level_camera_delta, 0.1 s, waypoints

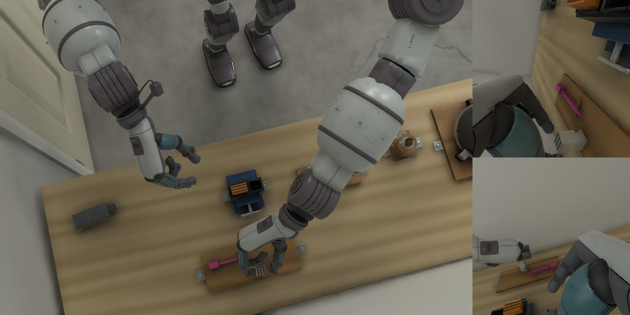R -98 1219 215, 70 71 -13, -18 0 -98, 14, tips 22 34 153, 23 82 155, 8 54 93. L 60 1301 -1, 7 72 -69, 99 0 10, 19, tips 21 -30 153, 22 -86 155, 8 -54 93. Base. Camera 1368, 0 98 19, 100 0 0

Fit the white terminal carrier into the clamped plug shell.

R500500501500501500501t500500500i500500500m500500501 L500516500500502500493t501496500i501505500m500499499 B500500500
